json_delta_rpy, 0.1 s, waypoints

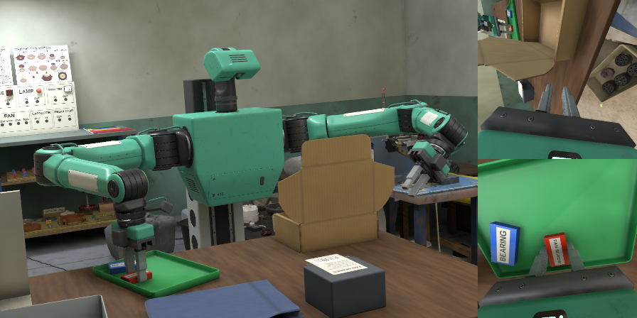R 617 -490 20, 0 0 -100, 95 31 0, 36. L 689 241 130, 11 -76 -64, 4 65 -76, 20. Base. Camera 2002 -819 472, -91 40 -14, 41 91 -6

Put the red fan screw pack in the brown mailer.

{"right": {"position": {"x": -2.4, "y": 20.4, "z": 39.0}, "rotation": {"roll": 0.1, "pitch": -0.4, "yaw": -0.6}, "grip": 0.31}, "left": {"position": {"x": 0.0, "y": -0.2, "z": 0.1}, "rotation": {"roll": -0.1, "pitch": 0.1, "yaw": -0.3}}, "base": {"forward": -0.3, "left": 0.0, "turn_left": 0.0}}
